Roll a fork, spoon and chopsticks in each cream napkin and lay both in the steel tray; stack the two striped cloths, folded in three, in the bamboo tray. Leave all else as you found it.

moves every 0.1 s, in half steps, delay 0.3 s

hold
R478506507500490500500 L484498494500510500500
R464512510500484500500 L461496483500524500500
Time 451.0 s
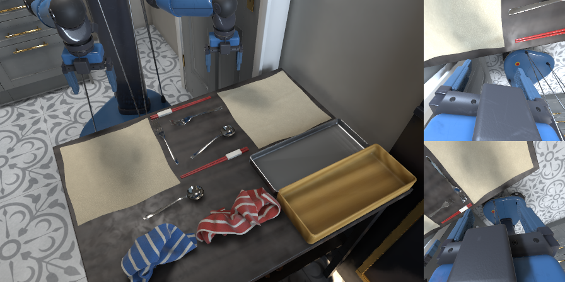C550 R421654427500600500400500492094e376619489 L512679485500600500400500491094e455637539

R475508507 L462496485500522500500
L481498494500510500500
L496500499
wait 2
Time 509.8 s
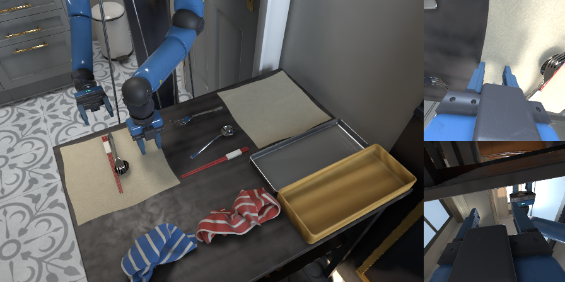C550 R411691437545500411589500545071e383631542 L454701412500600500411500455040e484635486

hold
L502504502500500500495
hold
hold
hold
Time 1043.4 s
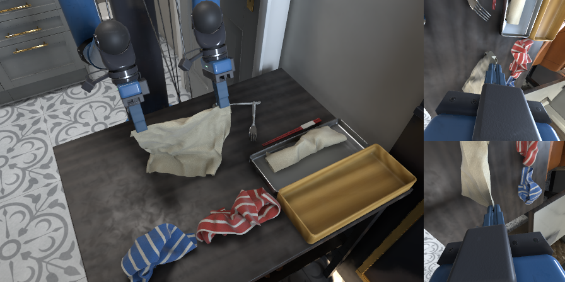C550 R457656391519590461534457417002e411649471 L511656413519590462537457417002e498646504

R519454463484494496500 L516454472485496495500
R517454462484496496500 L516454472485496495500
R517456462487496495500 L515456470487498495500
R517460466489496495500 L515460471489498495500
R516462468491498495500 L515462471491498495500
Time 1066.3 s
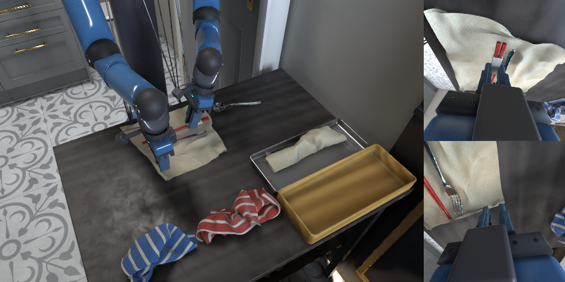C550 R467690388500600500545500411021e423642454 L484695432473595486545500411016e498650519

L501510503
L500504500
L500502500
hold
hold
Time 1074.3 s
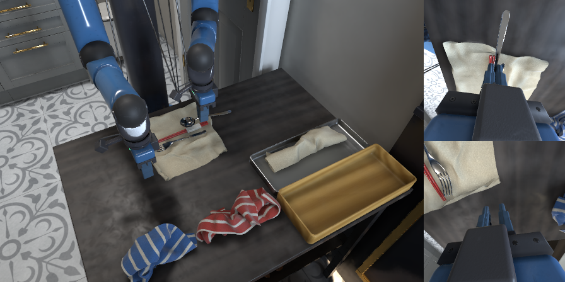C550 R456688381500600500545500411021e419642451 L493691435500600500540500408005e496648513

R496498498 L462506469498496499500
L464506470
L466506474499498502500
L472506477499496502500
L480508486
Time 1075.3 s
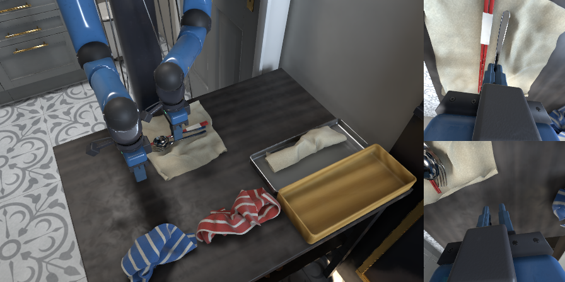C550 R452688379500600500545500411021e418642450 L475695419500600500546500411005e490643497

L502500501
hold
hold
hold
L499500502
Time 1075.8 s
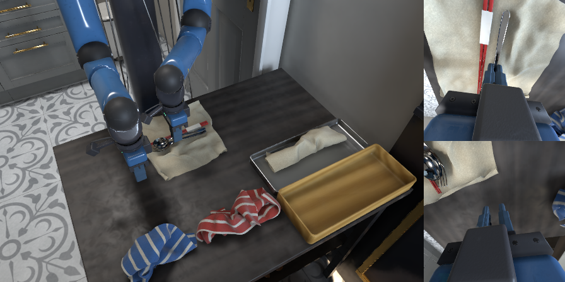C550 R452688379500600500545500411021e418642450 L474696419500600500546500411005e490643497

L499502502
L497504501
L499504502500502500510
hold
L500500500500500500506
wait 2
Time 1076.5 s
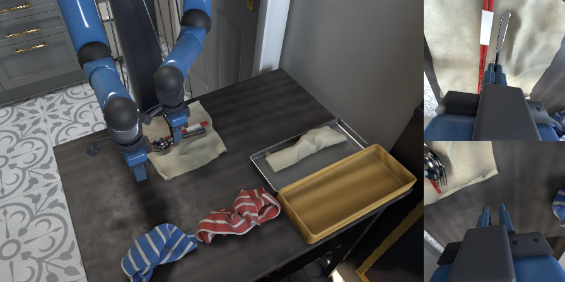C550 R452688379500600500545500411021e418642450 L474697419500600500545500411005e490643498

hold
L500500500500500500504
hold
hold
hold
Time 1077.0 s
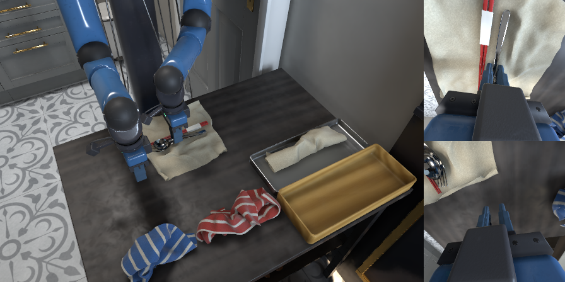C550 R452688379500600500545500411021e418642450 L474697419500600500545500411011e490643498

hold
hold
L503486504
L505474503502500501500
L510474503
L515476501
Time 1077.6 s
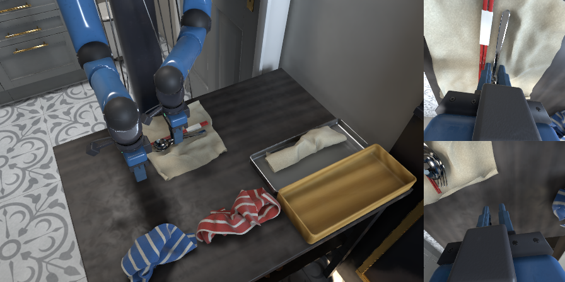C550 R452688379500600500545500411021e418642450 L474697419500600500545500411017e490643498

L529484497
L539490493500500500503
L548494489
L553498489
R504500502 L556500488
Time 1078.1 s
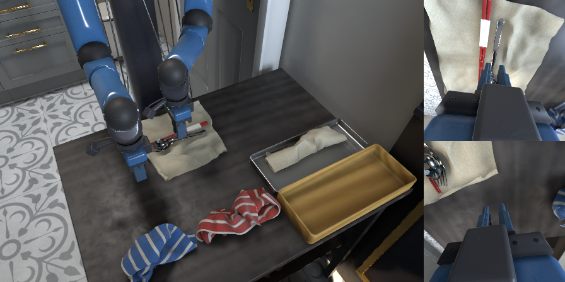C550 R452688379500600500545500411021e418642450 L478691419500600501545501411017e491643497

R511502505 L556498488
R522504514 L555498490
R533508519 L555500490
R540510523 L551502488500500500503
R544510524 L547502488
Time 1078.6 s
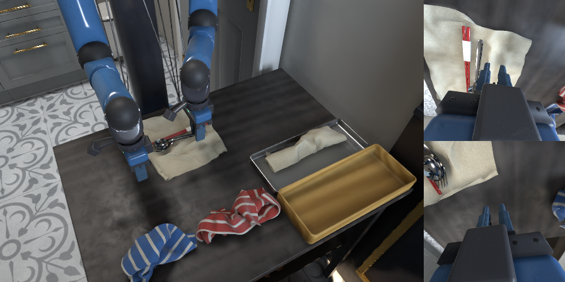C550 R453688379500600500545500411021e419642450 L493690416500600500545501411020e496642495

R545512525 L536508487
R545514523 L525514486
R537518519 L516516486
R529518515 L512514486
R518514509 L507512490
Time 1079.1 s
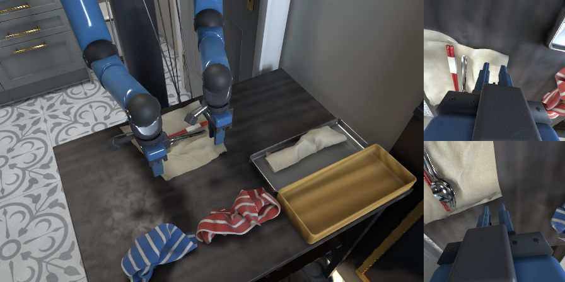C550 R464691385500600500545500411021e422642452 L506692413499600501545501411023e500640492

R509508505 L503506495
hold
hold
hold
R502506501 L499506502
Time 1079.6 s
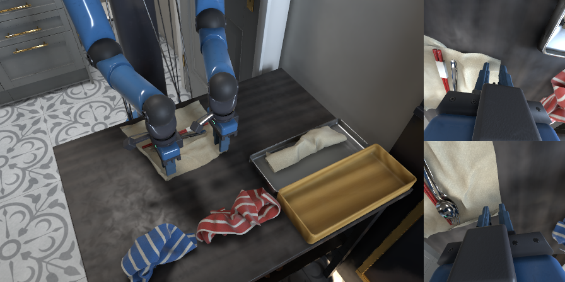C550 R471695388500600500545500411021e425642453 L509695410500600501545501411023e502639489

R502510501500500500503 L498512504
R502512501 L498514504
R502512501 L496512503498500499500
R504512502 L496512503
R502512501 L498510504
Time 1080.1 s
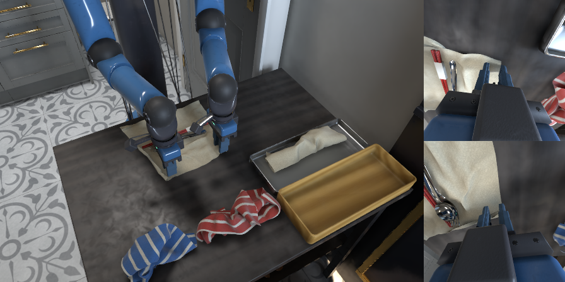C550 R471697389500600500545500411021e425642453 L509697410500600501545501411023e501639489

L501506503500500500497
hold
L500500500
L499500502500500500496
L499500502500500500509
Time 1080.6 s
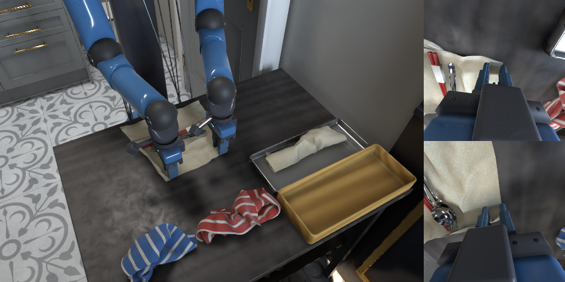C550 R472699389500600500545500411024e425642453 L508699411500600500545500411023e501639490

hold
hold
R502502501 L500500500
L500504500
R500502500 L500508500
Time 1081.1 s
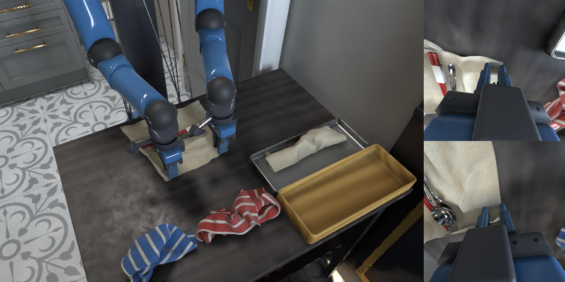C550 R472699389500600500545500411024e425642453 L508700411500600500545500411020e501639491

R500502500 L500510500
R500504500 L500510500
L500512500
R501502498501500498497 L500512500500500500497
R501502498 L500510500
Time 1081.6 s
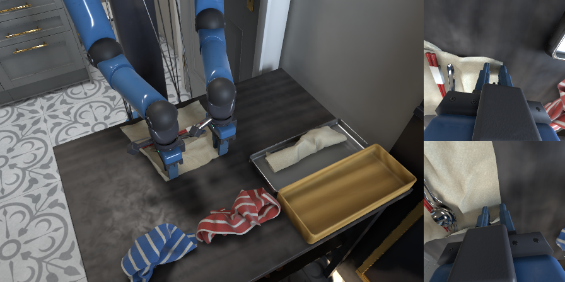C550 R472700389500600500545500411024e425642453 L508701411500600500545500411022e501639490

R499502497500500500500
R500502500500500500497 L499510502500500500497
R500504500
hold
R500506500
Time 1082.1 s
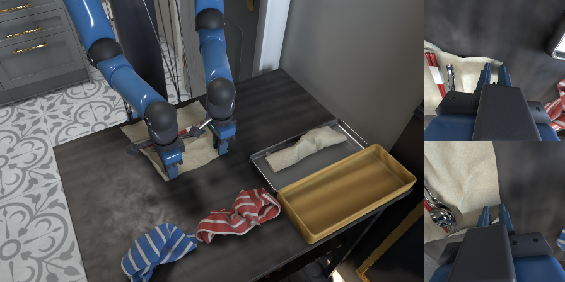C550 R472700389501600500545500411018e425642453 L508701410500600500545499411017e501639490

hold
R500506500
hold
R500508500
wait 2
L501512503
R500506500500500500497 L501512503502500501497
hold
R500508500502500501500
L499510502
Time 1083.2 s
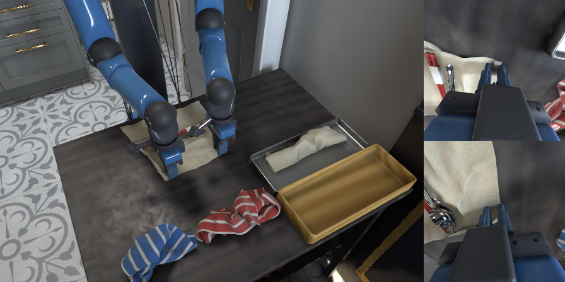C550 R472701389501600499545499411018e425642453 L508701410501600499545499411017e501639490

R499508502502500501497 L499510502500500500497
hold
L501512503
hold
R499508502503500499497 L501510503502500501497
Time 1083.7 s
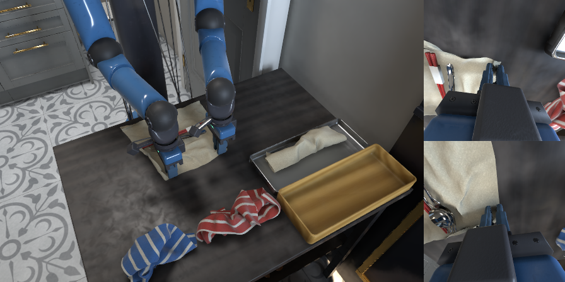C550 R472701389500600499545499411012e425642454 L508701410501600499545499411011e501639490

R500508500503500499507
R499508502502500501497 L501512503502500501497
R499508502
L501510503500500500506
hold
L501512503
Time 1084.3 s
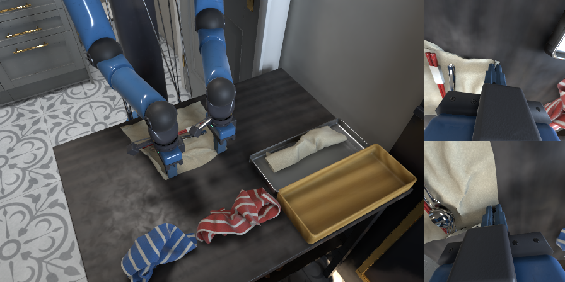C550 R472701389500600499545499411008e425642454 L508700410500600500545499411002e501639490

hold
L501512503502500501497
R499508502503500499508
hold
L501512503502500501509
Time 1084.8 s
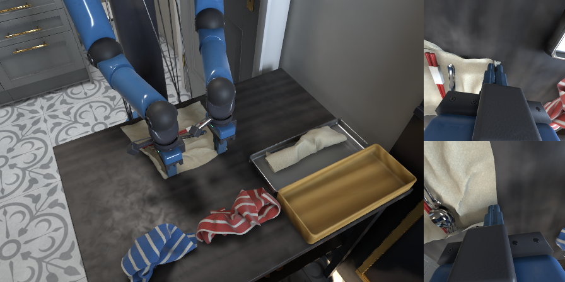C550 R472701389500600499545499411000e425642454 L508701410501600499545499411006e501639490

hold
hold
hold
hold
hold
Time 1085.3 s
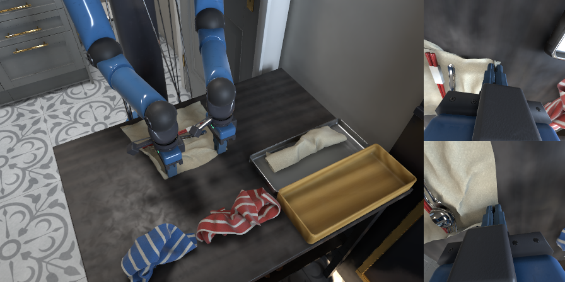C550 R472701389501600499545499411006e425642454 L508701410500600499545499411006e501639490

R500506500
hold
hold
R500508500
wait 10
R500506500
hold
R501508498
hold
hold
R500508500500500500497 L501512503500500500507
hold
hold
R500506500502500501507
R500508500502500501507 L501512503502500501507
hold
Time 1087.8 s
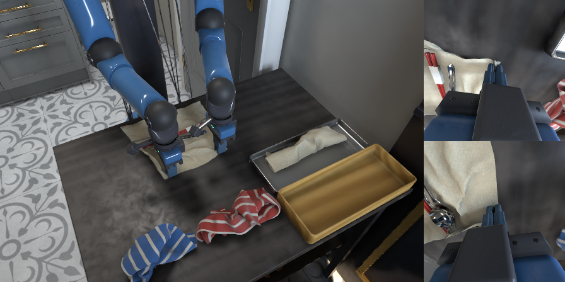C550 R472701389501600499545499411006e425642454 L508701410500600499545499411003e501639490

hold
hold
hold
hold
hold
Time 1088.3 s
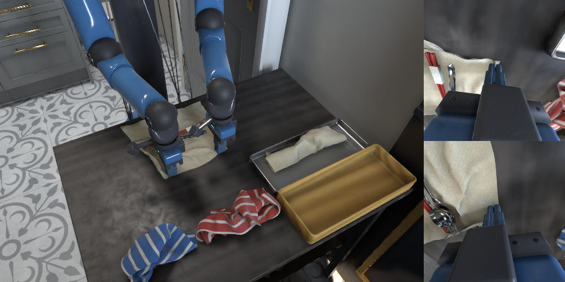C550 R472701389500600499545499411001e425642454 L508700410500600499545499411003e501639490

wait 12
R500510500
hold
R498508499
L501514503502500501507
hold
L501512503
R500508500
hold
hold
hold
hold
hold
hold
hold
hold
hold
R500510500
hold
R498508499
hold
hold
hold
hold
hold
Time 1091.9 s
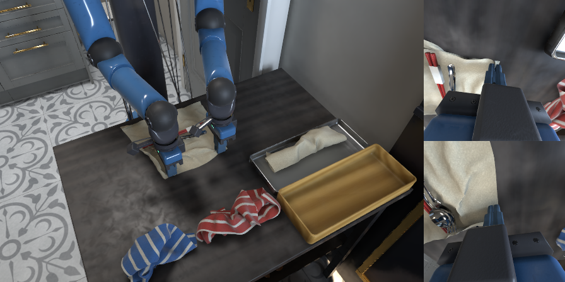C550 R472701389500600499545499411001e425642453 L508700410500600499545499411002e501639490

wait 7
R500498500
R499496502502500501508
R498498504
R496500507502500501515
R497502510
R497502510500500500508
R495502509
R496502507
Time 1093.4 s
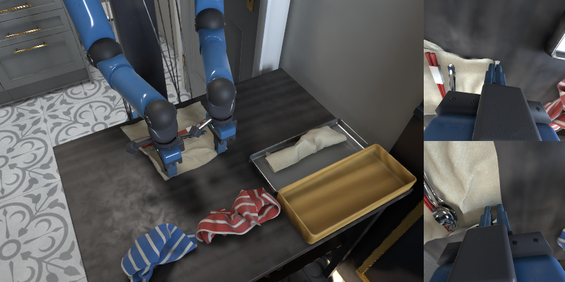C550 R471700390500600500545500411016e424642454 L508700410500600499545499411002e501639490

hold
hold
hold
hold
hold
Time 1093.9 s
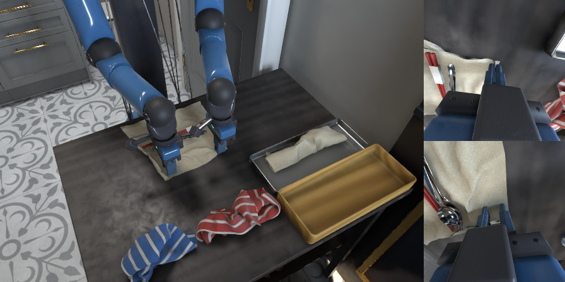C550 R470700392500600500545500411024e423643456 L508700410500600499545499411002e501639490

hold
R501502498
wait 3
R501502498
R501504498
R501506498
R501506498
R500506500
R500508500
R500508500500500500497
R500510500
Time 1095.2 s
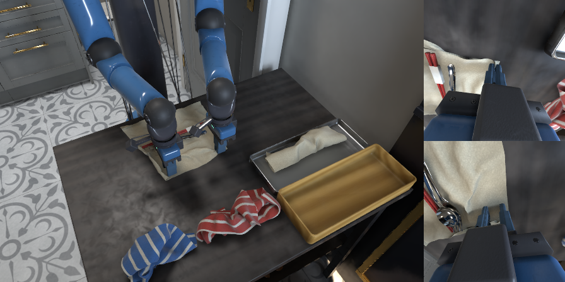C550 R470701392500600500545500411024e423643456 L508700410500600499545499411002e501639490

hold
hold
R500510500502500501497
hold
hold
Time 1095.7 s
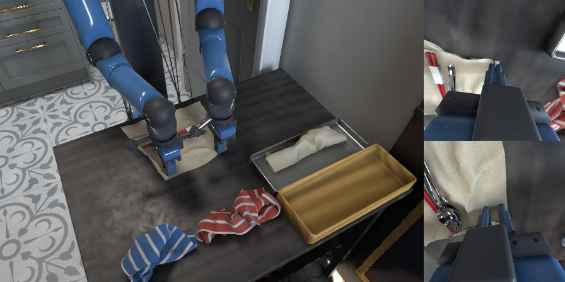C550 R470701392500600500545500411021e423643456 L508700410500600499545499411002e501639490

hold
R500510500502500501497
hold
R500510500502500501497
hold
hold
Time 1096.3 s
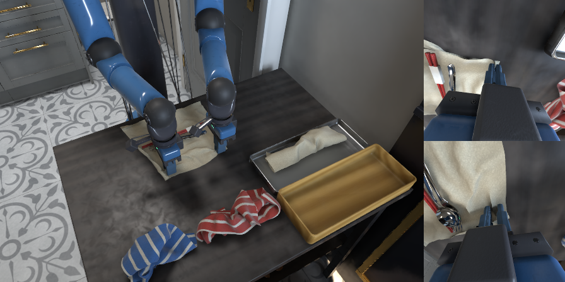C550 R470701392500600500545500411015e423643456 L508700410500600499545499411002e501639490

hold
R499510502500500500497
R499510502500500500507
R499510502502500501497
hold
hold
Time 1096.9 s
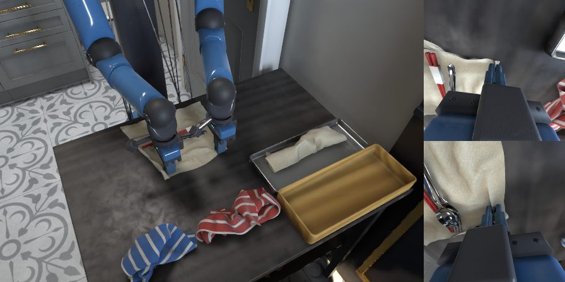C550 R471701392500600500545499411009e423643456 L508700410500600499545499411002e501639490

R499510502502500501505
R500510500502500501497
hold
hold
R497510501500500500507
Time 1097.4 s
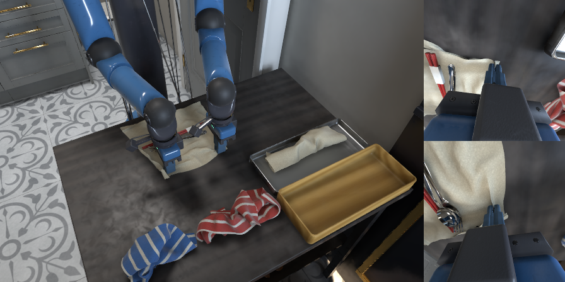C550 R471701392500600500545500411002e423643456 L508700410500600499545499411002e501639490

hold
R499510502502500501500
hold
hold
hold
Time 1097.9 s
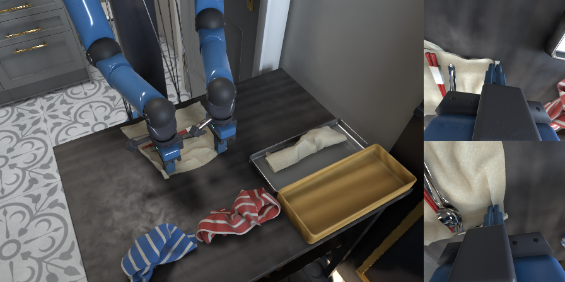C550 R471701392500600499545499411002e423643456 L508700410500600499545499411002e501639490

hold
R495492504 L498498508
R491476509 L498480513
R490464511 L497468514503500499500
R490462515 L494462517
R490462520 L491462522
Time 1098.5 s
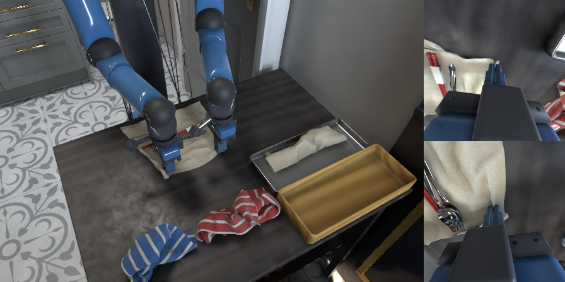C550 R470700392500600500545500411002e423643457 L508700411500600499545500411002e501640491

R487466525 L489464526
R485472529 L485468529
R485476530 L484474532
R483482534 L481482537
R482488536 L478488543
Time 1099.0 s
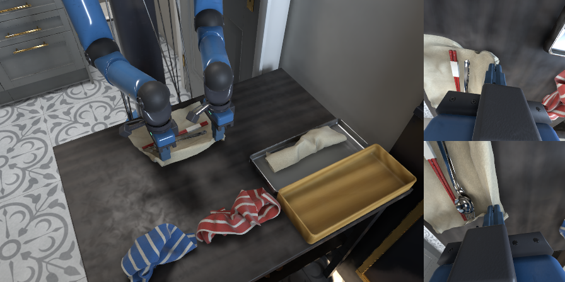C550 R467690397500600500545500411002e420645460 L506691416500600500545500411002e500642495

R480496539 L477494545
R480502539 L478502543
R481510537 L479512541
R482518536 L480520539
R484522532 L481526537
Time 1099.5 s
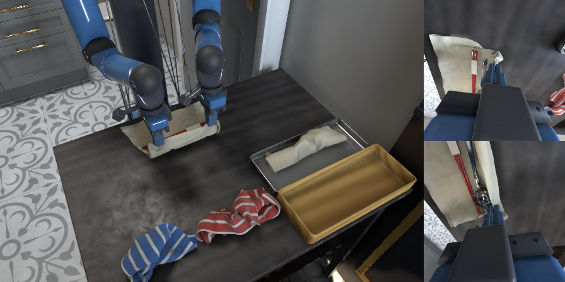C550 R462686406500600500545500411002e415648467 L501686427501600500545500411002e498646504

R485524530 L483530534
R486526527 L485532529
R489526521 L487532525
R491526518 L489528521
R493524514 L491526518
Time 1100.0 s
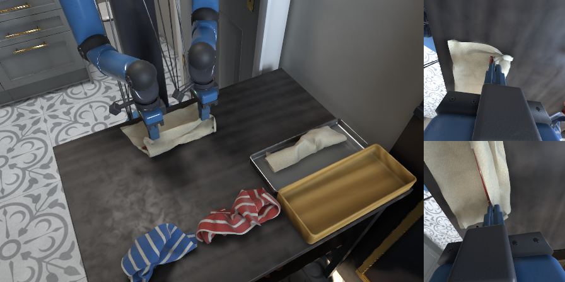C550 R457691416500600500545500411002e409650476 L495691437501600501545500411002e497649515

R495516509 L495518511
R497508505 L497510505
hold
hold
hold
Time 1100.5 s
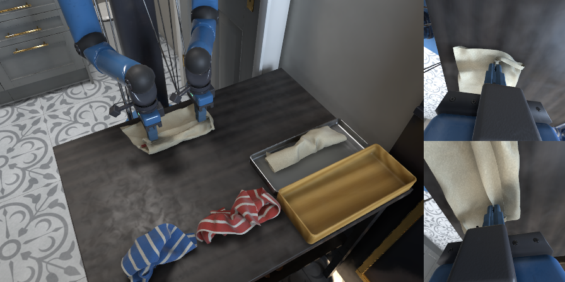C550 R455697420500600500545500411002e405651481 L493699442500600501545500411002e496650521

hold
hold
hold
R500502500500500500510 L500500500500500500510
R500504500500500500509 L500500500499500502508
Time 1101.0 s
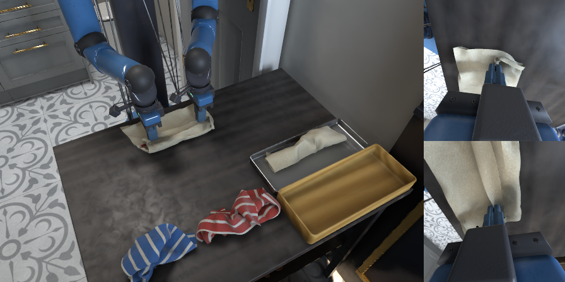C550 R455697421500600500545500411002e405651481 L493699443500600501545500411002e496650521

R499504502
R499502502500500500514 L499500502500500500513
R499500502 L499498502
R498496504 L499494502
R497488505 L498488504
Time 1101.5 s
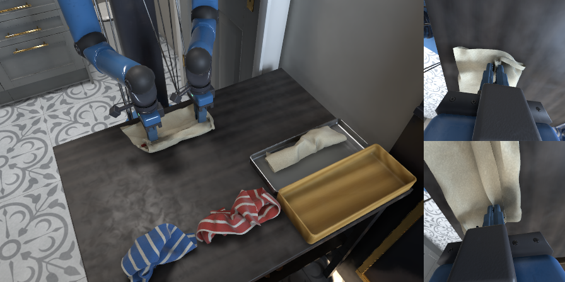C550 R455698421500600500545500411008e405651481 L493699443500600500545500411012e497650522

R495480506 L496482507
R490476506 L495478511
R484478510500500500503 L495478515
R472486519 L493484523
R460492525 L491490531500500500505
